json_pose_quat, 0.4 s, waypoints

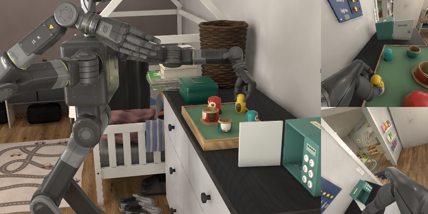R 263 -481 491, 79 48 -37, 49 -87 -9, 96, tips 15 -12 123, 21 106 124, 4 106 125, -13 107 122, -28 104 102. L 612 206 101, -27 -32 -91, -75 66 -1, 17, tips 18 -24 124, 15 -66 125, 6 -45 63, -10 -43 56, -22 -41 51. Camera 386 -1653 675, -7 95 -31, 100 7 -3
{"right": {"position": [0.263, -0.481, 0.491], "rotation": [0.175, -0.808, -0.185, -0.531], "gripper": 0.096, "thumb": [0.015, -0.012, 0.123], "index": [0.021, 0.106, 0.124], "middle": [0.004, 0.106, 0.125], "ring": [-0.013, 0.107, 0.122], "little": [-0.028, 0.104, 0.102]}, "left": {"position": [0.612, 0.206, 0.101], "rotation": [0.196, 0.403, -0.889, 0.093], "gripper": 0.017, "thumb": [0.018, -0.024, 0.124], "index": [0.015, -0.066, 0.125], "middle": [0.006, -0.045, 0.063], "ring": [-0.010, -0.043, 0.056], "little": [-0.022, -0.041, 0.051]}}

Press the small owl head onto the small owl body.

{"right": {"position": [0.263, -0.480, 0.491]}, "left": {"position": [0.610, 0.207, 0.083], "rotation": [0.198, 0.404, -0.888, 0.091], "gripper": 0.002, "thumb": [0.019, -0.065, 0.106], "index": [0.023, -0.025, 0.104], "ring": [-0.011, -0.043, 0.056]}}
